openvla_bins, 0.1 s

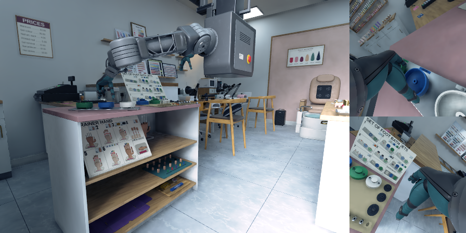R 95 -419 1567, 0 99 15, -76 -9 65, 96, tips 15 -12 123, 21 106 124, 4 106 125, -13 107 122. L -412 -116 1071, -1 99 13, 91 6 -41, 71, tips 15 13 123, 15 -102 125, 6 -44 80, -10 -40 66. Base. Camera 916, 0 -99 -15

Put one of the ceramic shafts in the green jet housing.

128 128 128 128 128 128 255 128 128 128 128 128 128 128 128 128 128 128 128 128 128 128 128 128 128 187 128 128 128 128 128 128 128 128 128 128 128 128 128 128 128
